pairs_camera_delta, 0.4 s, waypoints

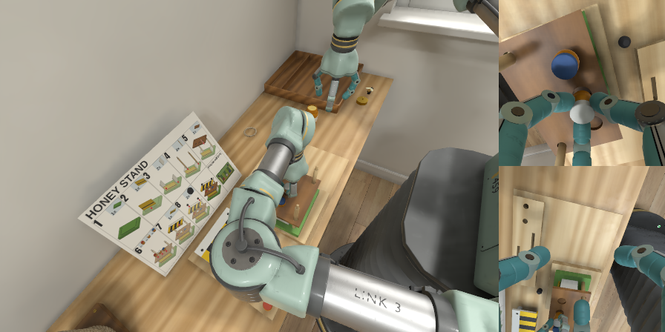R 242 -201 675, 10 59 80, 65 57 -50, 69, tips 0 -42 147, 37 22 146, -37 21 147. L 113 60 668, 10 59 80, -93 -23 28, 19, tips 0 17 146, 14 -8 146, -16 -9 146. Base. Camera 728, -10 -59 -80

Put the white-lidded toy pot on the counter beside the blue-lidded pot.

R: position x=+0 y=+0 z=+0 rotation rx=-0.2 ry=+0.2 rz=+0.3 grip=+1 thumb thumb_x=+0 thumb_y=+0 thumb_z=+0 index index_x=+0 index_y=+0 index_z=+0 middle middle_x=-1 middle_y=+0 middle_z=+0 | L: position x=+1 y=+2 z=+4 grip=-15 thumb thumb_x=+0 thumb_y=-7 thumb_z=-3 index index_x=-9 index_y=+5 index_z=-5 middle middle_x=+9 middle_y=+6 middle_z=-5 | base forward=+0 left=+0 turn_left=+0.0
